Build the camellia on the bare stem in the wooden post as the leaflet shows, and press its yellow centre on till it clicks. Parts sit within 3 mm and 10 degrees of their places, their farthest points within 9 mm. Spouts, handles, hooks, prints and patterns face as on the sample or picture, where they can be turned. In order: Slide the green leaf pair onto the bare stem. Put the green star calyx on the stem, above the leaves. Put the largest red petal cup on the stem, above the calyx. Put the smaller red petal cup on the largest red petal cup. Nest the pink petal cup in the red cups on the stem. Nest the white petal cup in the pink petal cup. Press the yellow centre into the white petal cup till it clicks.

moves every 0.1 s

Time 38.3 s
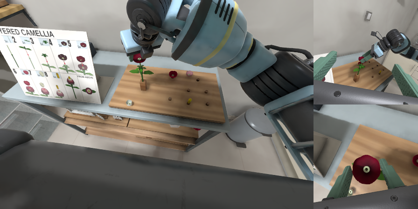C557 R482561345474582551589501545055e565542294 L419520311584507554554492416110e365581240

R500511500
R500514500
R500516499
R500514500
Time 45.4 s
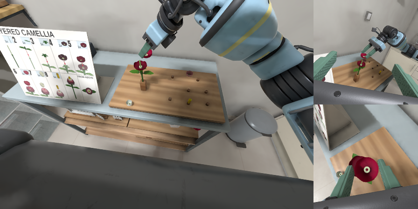C557 R487557347446579530548500588048e577542293 L419520311584507554554492416110e365581240

R483502493
R488503494
R493503497
R498504499
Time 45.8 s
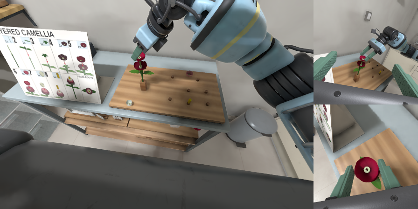C557 R481558345446579530548500588048e573542293 L419520311584507554554492416110e365581240

R500505500
R500506500
R500507500
R500509500
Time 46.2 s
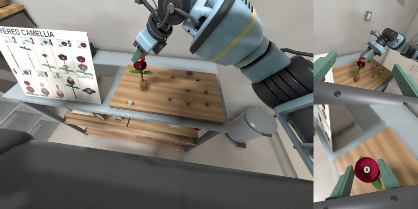C557 R481561345446579530548500588048e574544293 L419520311584507554554492416110e365581240

R500512500
R500513500
R500510500
R500507500
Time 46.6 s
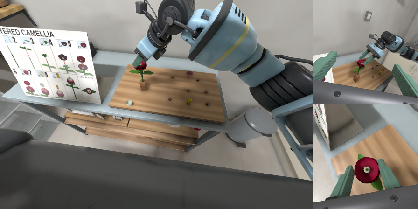C557 R481566345446579530548500588048e574547293 L419520311584507554554492416110e365581240

hold
hold
R501500500499500500510
R500498501499500500508
